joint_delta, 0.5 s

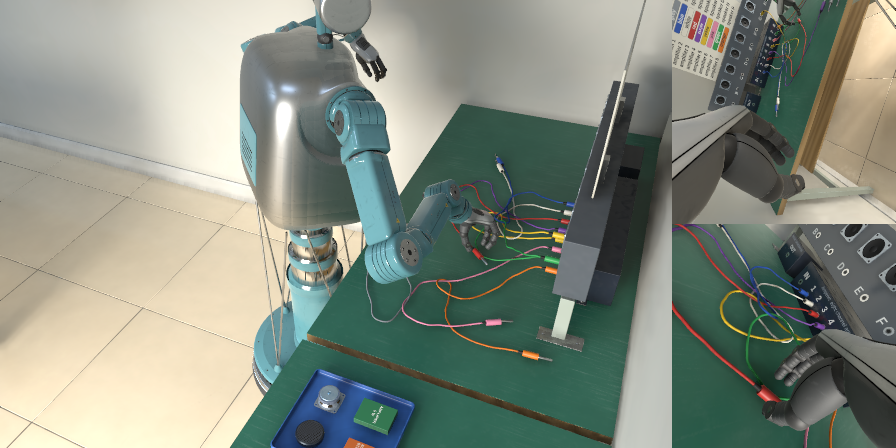R joints -5 53 -24 132 6 -66 51, 372 -285 35, 5 -7 -100, 100 0 5, 32, tips 15 25 124, 21 69 125, 4 73 126. L joints -28 60 46 118 96 -73 -68, 369 440 203, 31 14 -94, -40 92 0, 24, tips 15 -27 124, 21 -66 125, 4 -66 125. Torso joints 291. Base. Camera -343 -1375 1114, 23 75 -62, 95 -32 -4

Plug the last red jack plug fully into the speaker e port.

R504510499486518530486498t500500500i500500500m500496499 L500500499500500500500501t500500500i500500500m500500500 B500500500
